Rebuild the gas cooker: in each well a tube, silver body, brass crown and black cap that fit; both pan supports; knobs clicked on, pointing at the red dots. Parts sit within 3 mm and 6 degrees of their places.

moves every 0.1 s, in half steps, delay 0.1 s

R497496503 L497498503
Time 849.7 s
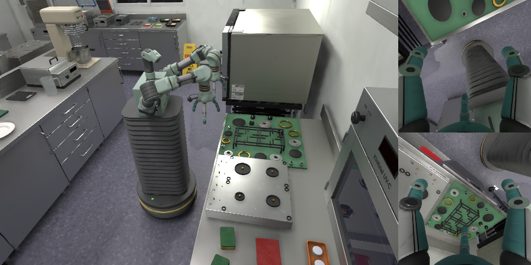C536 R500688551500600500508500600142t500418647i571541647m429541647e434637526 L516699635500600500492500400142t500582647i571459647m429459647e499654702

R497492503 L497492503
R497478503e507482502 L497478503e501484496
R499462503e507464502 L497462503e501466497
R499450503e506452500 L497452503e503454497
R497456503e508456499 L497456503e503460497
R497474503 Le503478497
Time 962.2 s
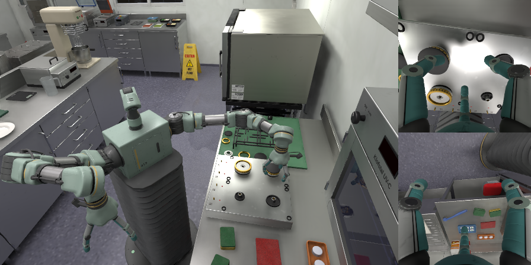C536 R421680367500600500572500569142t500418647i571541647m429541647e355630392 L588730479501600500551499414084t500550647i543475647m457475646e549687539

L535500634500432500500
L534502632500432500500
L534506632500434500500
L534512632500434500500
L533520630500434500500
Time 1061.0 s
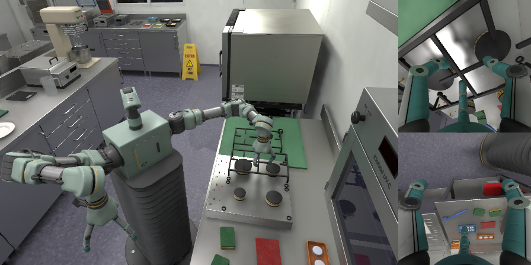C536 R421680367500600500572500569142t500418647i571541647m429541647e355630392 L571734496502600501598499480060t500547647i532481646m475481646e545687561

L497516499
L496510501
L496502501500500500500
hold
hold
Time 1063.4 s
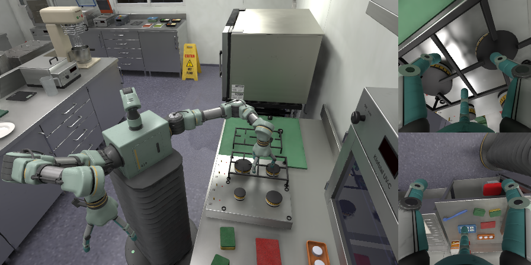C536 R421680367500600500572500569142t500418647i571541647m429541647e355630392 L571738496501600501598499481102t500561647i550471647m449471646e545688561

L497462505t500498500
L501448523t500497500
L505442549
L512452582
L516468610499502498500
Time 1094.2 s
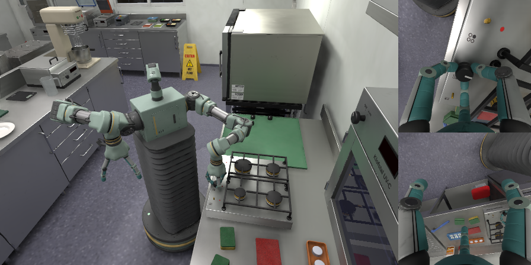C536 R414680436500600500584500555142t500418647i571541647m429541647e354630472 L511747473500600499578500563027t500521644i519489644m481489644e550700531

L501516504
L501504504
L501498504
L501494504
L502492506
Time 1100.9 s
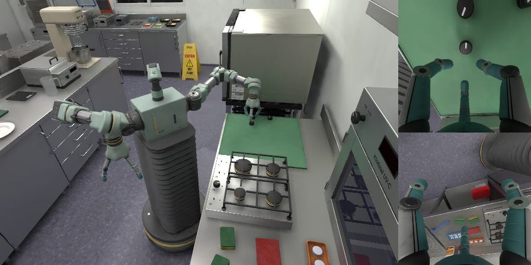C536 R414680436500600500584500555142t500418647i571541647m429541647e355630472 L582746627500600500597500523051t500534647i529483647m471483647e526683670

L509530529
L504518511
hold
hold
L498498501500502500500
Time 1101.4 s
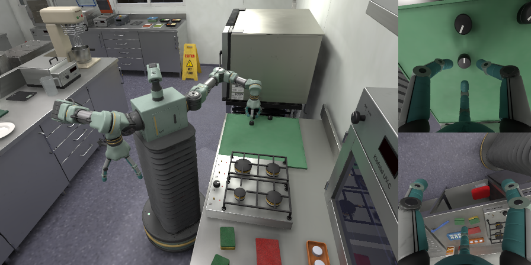C536 R414680436500600500584500555142t500418647i571541647m429541647e355630472 L583750630500600500597500523051t500534647i529483647m471483647e526684671

hold
hold
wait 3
L496496499
L493496498
hold
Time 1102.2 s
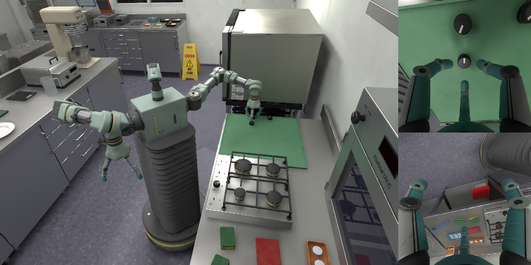C536 R414680436500600500584500554142t500418647i571541647m429541647e355630472 L583750630500600500598500522051t500534647i529483647m471483647e526684671

hold
hold
L496510501
L494522500
L494536500
L496540499e506524498
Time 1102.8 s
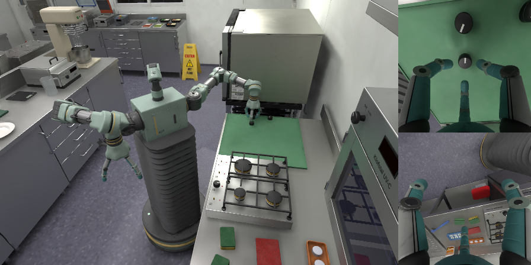C536 R414680436500600500584500555142t500418647i571541647m429541647e355630472 L582753630500600500598500522051t500534647i529483647m471483647e525685671

L498540501
L498534501
L498528501
L496520501
hold
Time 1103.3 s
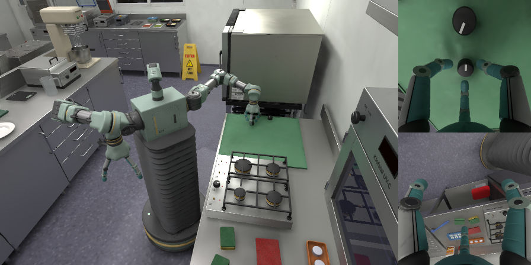C536 R414680436500600500584500554142t500418647i571541647m429541647e355630472 L582761630500600500598500522051t500534647i529483647m471483647e526689671

hold
hold
hold
Lt500491500i493504500m508504500
Lt500488500i489506500m511506500
Lt500496499i495503499m505503499
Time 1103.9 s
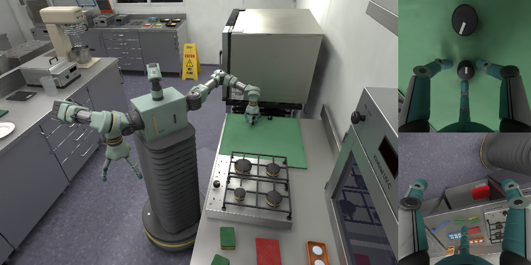C536 R414680436500600500584500554142t500418647i571541647m429541647e355630472 L582762630500600500598500522044t500530647i526485647m474485647e526689671

Lt500485494i480512491m520512491
Lt500473486i468519478m532519478
Lt500465480i460523468m540523468
L498488501t500466479i460522467m539523467
L497470499i460522466m539523466
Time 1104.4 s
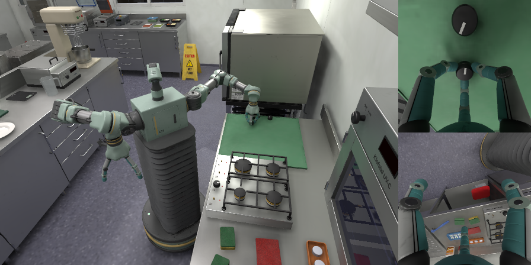C536 R414680436500600500584500554142t500418647i571541647m429541647e355630472 L582762630500600500598500522028t500522645i520489645m482489645e526689671

L491454486i460522467m538523467
L482442464502502499500t500468480m537524468
L471440436502510499500
L459442410500520500500e528490483
L451448394500532500500
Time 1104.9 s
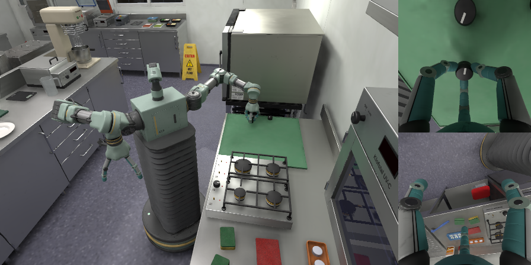C536 R414680436500600500584500554142t500418647i571541647m429541647e355630472 L580752624500600501598500519028t500522645i520489645m482488645e528685670

L445454387498540501500
L442458386500546500500
L441460387498546501500i459521467m537524467
L439462387500548500500e569506446
L438464385498548501500
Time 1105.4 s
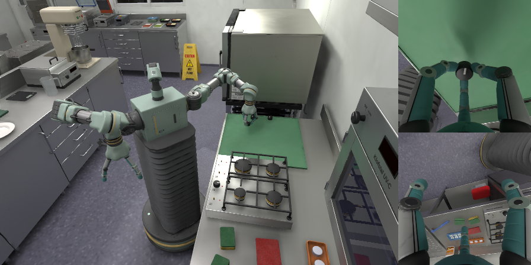C536 R414680436500600500584500555142t500418647i571541647m429541647e354630472 L567743598500600500599500487028t500522645i520489645m482488645e538684662

L438464385500548500500
L438466385498548501500
L437468388501546502500
L435468389499548503500
L434468387501548502500
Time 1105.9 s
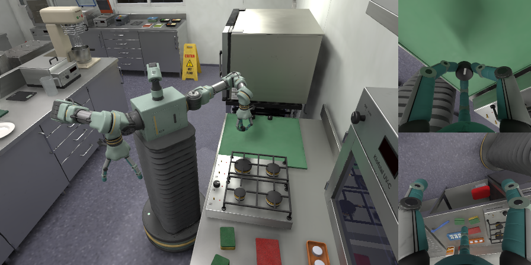C536 R414680436500600500584500555142t500418647i571541647m429541647e354630472 L555736574500600500589500454028t500522645i520489645m482489645e556686644

L434470387498548501500
L432472387498548501500
L432472387498546501500
L430474388500546500500
L430476388500546500500
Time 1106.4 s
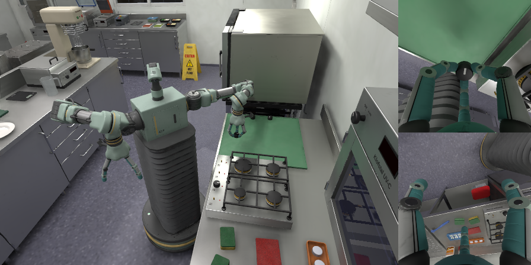C536 R414680436500600500584500555142t500418647i571541647m429541647e354630472 L542731551500600500568500427028t500522645i520489645m482489645e570689612

L428480389500548500500
L427484389498548501500
L428492393498544501500
L429500397498538501500
L437514409500530500500
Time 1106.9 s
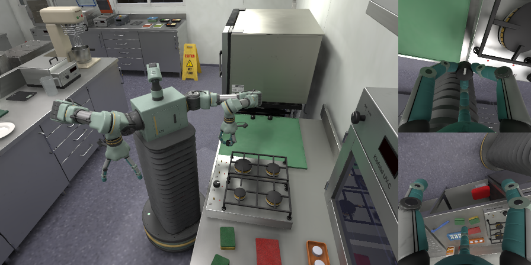C536 R414680435500600500584500555142t500418647i571541647m429541647e354630472 L529728530500600500544500410028t500522645i520489645m482489645e572688579

L448528429500520500500
L464538453
L479538475498504501500i459520467m537525467
L491528490
hold
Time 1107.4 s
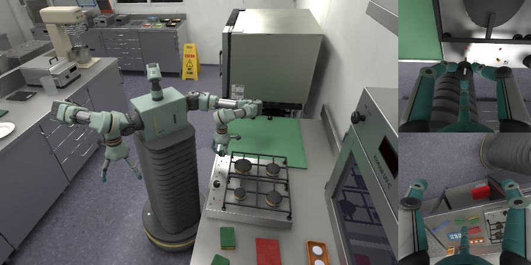C536 R414681435500600500584500555142t500418647i571541647m429541647e354630472 L520735517500600500533500406028t500522645i519489645m481489645e569692565

hold
hold
hold
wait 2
L501498504
hold
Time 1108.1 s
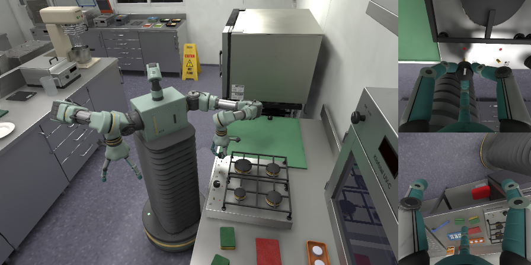C536 R414680435500600500584500554142t500418647i571541647m429541647e354630472 L520736517500600500533500406028t500522645i519488645m481489645e569692565

L501500504
hold
Li461521468m538523468
hold
hold
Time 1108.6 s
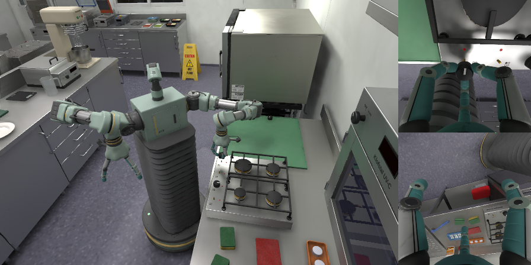C536 R414680435500600500584500555142t500418647i571541647m429541647e354630472 L520736517500600500533500406028t500522645i519488645m481489645e569692565

L501508504500494500500
L503522503500490500500
L503532503500488500500
L501534502500492500500
L499528503
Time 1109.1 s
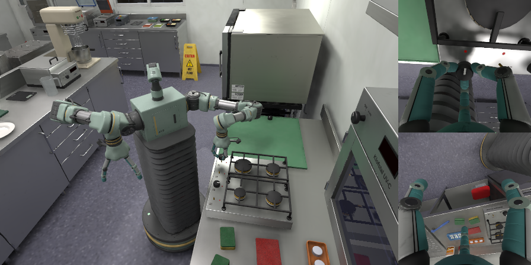C536 R414680435500600500584500555142t500418647i571541647m429541647e354630472 L520741517500600500538500408028t500522645i519489645m481489645e569695566

L499522503
hold
L501504502
hold
hold
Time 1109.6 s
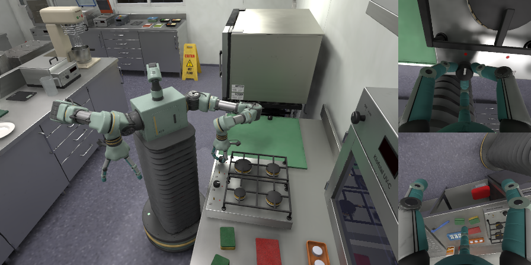C536 R414680435500600500584500555142t500418647i571541647m429541647e354630472 L520744517500600500538500408028t500522645i519489645m481489645e569697566

hold
L499504503
L499512503
L499520504
L501526504
L501524502
L501528504i460521467m539524467
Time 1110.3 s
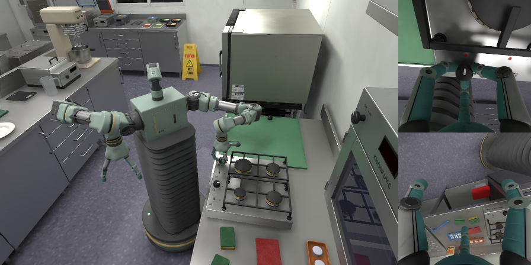C536 R414680436500600500584500555142t500418647i571541647m429541647e354629472 L520746517500600499539499408028t500521645i519488645m481489645e569699567

L501530504t500468480i461523467m539523466
L501528504
hold
L501522504
L501512504
L501502504
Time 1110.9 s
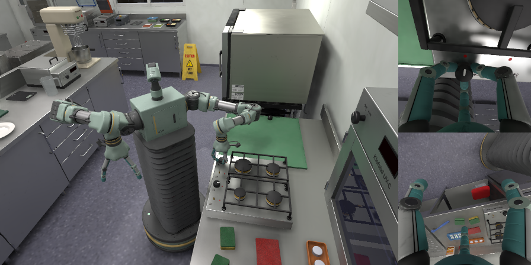C536 R414681435500600500584500555142t500418647i571541647m429541647e354630472 L520747517500600499539499408028t500521645i519488645m482488644e569699567

L501498504
L501494504
L501492504
hold
L501492504
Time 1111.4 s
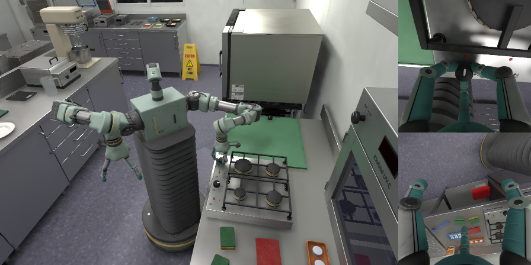C536 R414680435500600500584500554142t500418647i571541647m429541647e354630472 L520746517500600500539500408028t500522645i520489645m482488645e569699566

hold
hold
L499498503
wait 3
L501496504t500479489i473515483m526516483
Lt500496498i495503498m505503498
L501494504t500501500i501500500m499500500
Lt500502500i502499500m498499500
Lt500503500i502498500m498499500
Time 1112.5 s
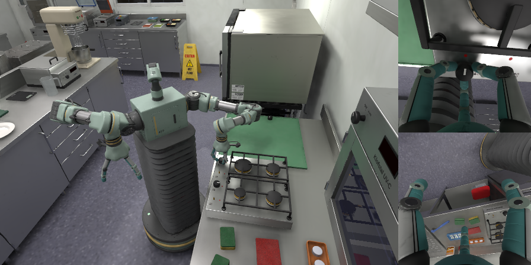C536 R414680435500600500584500554142t500418647i571541647m429541647e354630472 L520746517500600500538500408033t500525645i522488646m479487646e569699566

Lt500506500i505497500m495497500
Lt500508501i506496501m492496501
hold
Li504498501
hold
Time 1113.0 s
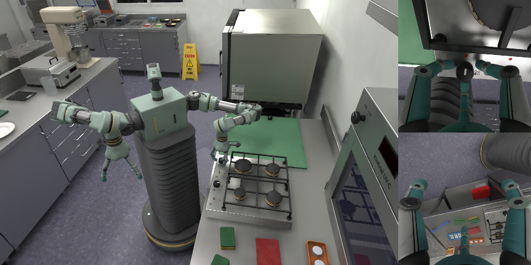C536 R414680435500600500584500555142t500418647i571541647m429541647e354630472 L520746517500600500539500408050t500533646i528484647m471483647e569699566

Li501499500
L501496502t500501500
L501486502
L501470502
L502448508
L510428518
L523420539
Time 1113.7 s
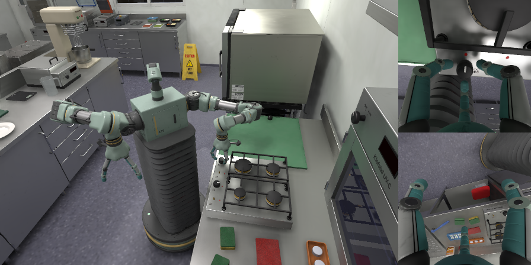C536 R414680435500600500584500555142t500418647i571541647m429541647e354630472 L521739517500600500539500408051t500534646i529483646m471483647e569694567

L543426568500502500500
L558442595
L570460612500506500500
L573478622500506500500
L573490624500508500500
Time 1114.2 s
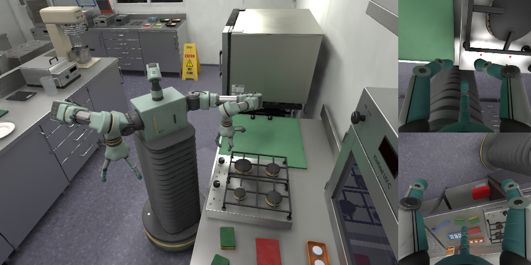C536 R414680435500600500584500555142t500418647i571541647m429541647e354630472 L531729533500600500537500407051t500534646i529483646m471483647e573686590

L571498624
L569504625502506499500
L568508625502506499500
L568510625502508499500
L566512626
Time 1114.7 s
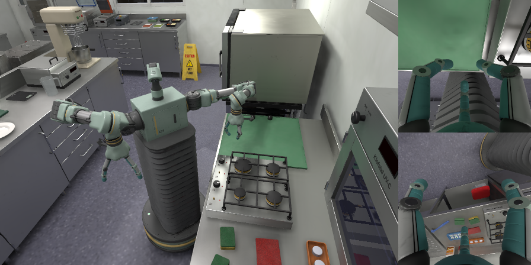C536 R414680436500600500584500554142t500418647i571541647m429541647e354630472 L546729558500600500533500405051t500534646i529483646m471483647e565686627

L566514626500506500500
L564516627500506500500
L564516627500508500500
L562518627501508497500e409496603
L560518628501508497500
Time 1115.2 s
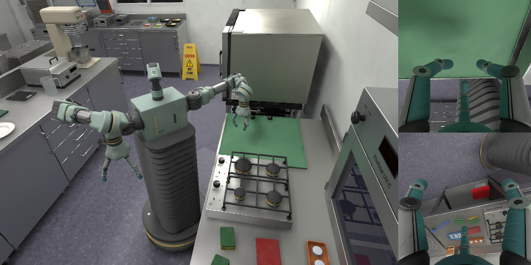C536 R414680436500600500584500554142t500418647i571541647m429541647e354630472 L560733584499600499528500404051t500534646i529483646m471483647e547686655

L560520628
L558520628500506500500
L558522628502506499500e429488552
L556522629501508497500e438492541
L554524630501508497500e444494535
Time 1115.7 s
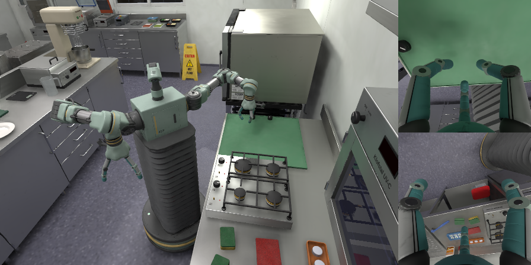C536 R414680436500600500584500554142t500418647i571541647m429541647e354630472 L573738613499600500523500403051t500534646i529483646m471483647e530684668

L552526630e452496528
L552528628500506500500
L548530623500506500500
L543530614
L534530598
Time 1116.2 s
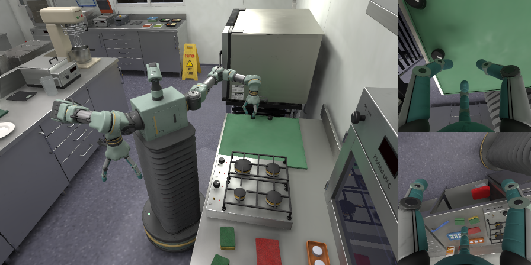C536 R414680436500600500584500555142t500418647i571541647m429541647e354630472 L583744637499600499519499402051t500534646i529483646m471483647e523683672

L525528578501502497500e493512504
L515526554
L508520533
L503512516
hold
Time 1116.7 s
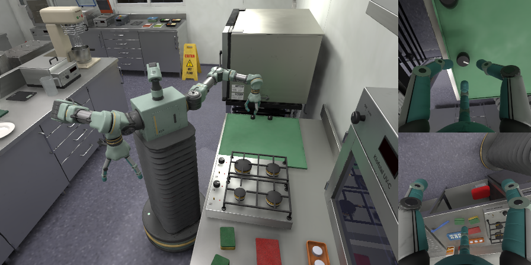C536 R414680436500600500584500555142t500418647i571541647m429541647e354630472 L588750650500600500518500402051t500534646i529483646m471483647e522685673

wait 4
L496496499
hold
hold
L496496499
hold
hold
hold
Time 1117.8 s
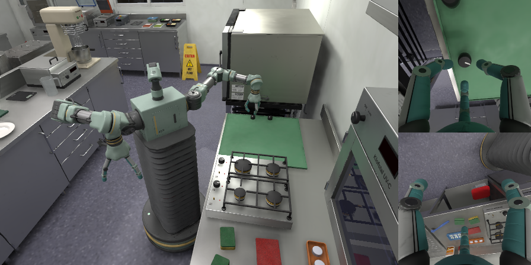C536 R414680436500600500584500554142t500418647i571541647m429541647e354630472 L588750650500600500518500402051t500534646i529483646m471483647e522685673

L498510501
L500524500
L500538500
L500542500
L498540501
L496536501e504522499
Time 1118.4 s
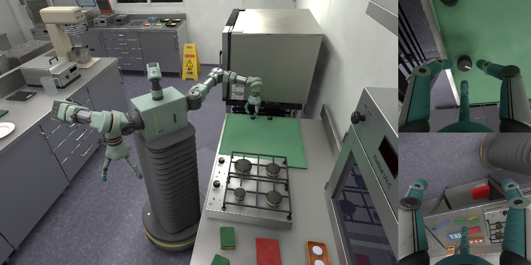C536 R414680436500600500584500554142t500418647i571541647m429541647e354630472 L588757650500600500518500402051t500534646i529483646m471483647e522688673

L496528499e503522497
L496520499
L498508501
hold
hold
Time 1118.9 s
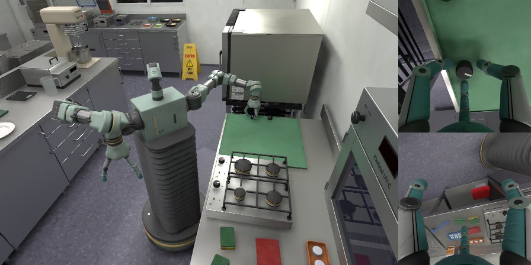C536 R414680436500600500584500554142t500418647i571541647m429541647e355630472 L588762650500600500518500402051t500534646i529483646m471483647e523691673

hold
Lt500497500i497502500m504502500
Lt500489500i490506500m510506500
Lt500489500i490506500m510506500
Lt500497500i496502499m504503499
Lt500486494i481511490m519511490
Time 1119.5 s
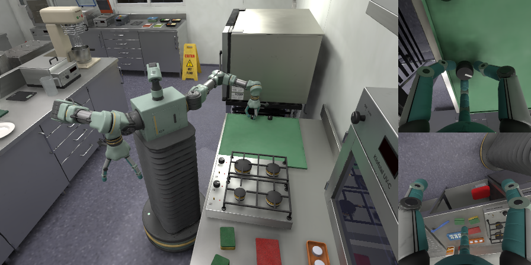C536 R414680436500600500584500555142t500418647i571541647m429541647e355630472 L588762650500600500518500402033t500525646i521488647m479488647e523691673

Lt500475487i469518479m531518479
L497494499t500469482i464521472m537521472
L497478499t500469482i464521472m536520472
L494458496500498500500m536520472
L486440477500496500500
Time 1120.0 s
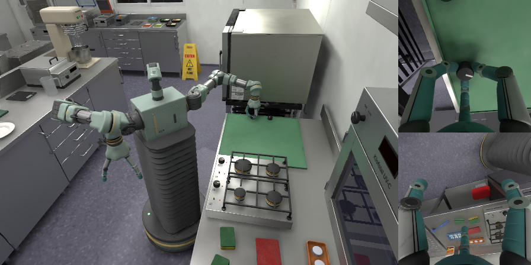C536 R414680436500600500584500554142t500418647i571541647m429541647e355630472 L588759650500600500518500402028t500523645i519489645m481490645e522689673

L474432452500492500500
L460434420500484500500e498482501
L449440399500474500500e502496499
L443450388500464500500
L442458386500456500500
